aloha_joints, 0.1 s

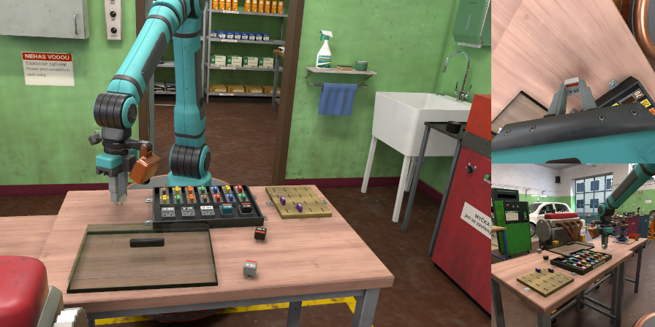R joints 50 3 121 0 56 -82, 419 -434 49, 0 -1 -100, -53 85 0, 24. Camera 1367 -803 532, -72 60 -36, 62 78 7
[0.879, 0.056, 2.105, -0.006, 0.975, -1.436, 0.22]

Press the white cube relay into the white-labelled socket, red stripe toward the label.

[0.753, 0.043, 2.106, 0.003, 0.988, -0.978, 0.00]
